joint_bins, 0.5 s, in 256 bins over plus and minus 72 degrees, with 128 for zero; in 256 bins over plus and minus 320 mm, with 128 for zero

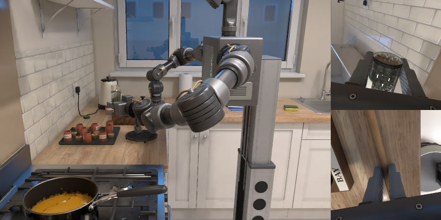R joints 68 75 -98 108 -64 -14 28, 360 -502 940, 0 0 -100, -100 -4 0, 11. L joints 67 62 -99 124 19 -6 65, 532 155 1209, 60 -80 -4, 80 60 0, 42. Torso joints 899. Base. Camera 383 1331 1496, -4 -97 -26, -100 4 1

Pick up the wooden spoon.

151 132 136 128 100 143 128 0 129 128 126 128 129 128 128 76 129 128 128 128
